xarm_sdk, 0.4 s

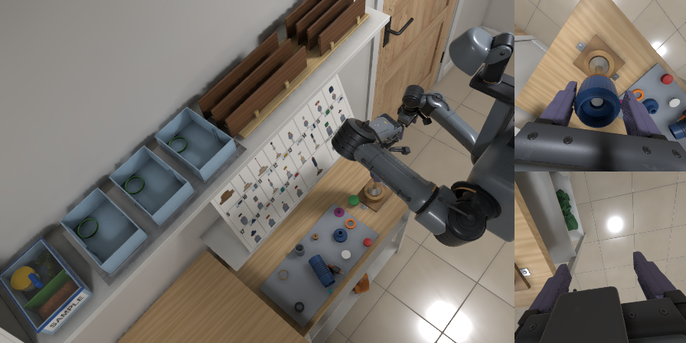R 451 -268 123, 0 0 -100, 0 -100 0, 94. L 396 24 214, 0 0 -100, -52 86 0, 66. Base. Camera -17 803 1694, 45 -28 -85, -72 -67 -16
right.set_servo_cartesian([450.8, -267.8, 123.3, -180.0, 0.0, 0.0])
right.set_gripper_position(850)
left.set_servo_cartesian([396.4, 24.1, 214.4, -180.0, -0.2, -149.0])
left.set_gripper_position(599)
base.move(0.0, 0.0, 0.0)

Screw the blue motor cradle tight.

right.set_servo_cartesian([451.0, -267.9, 122.9, -180.0, 0.0, 0.0])
left.set_servo_cartesian([397.4, 23.8, 216.6, -180.0, -0.3, -106.0])
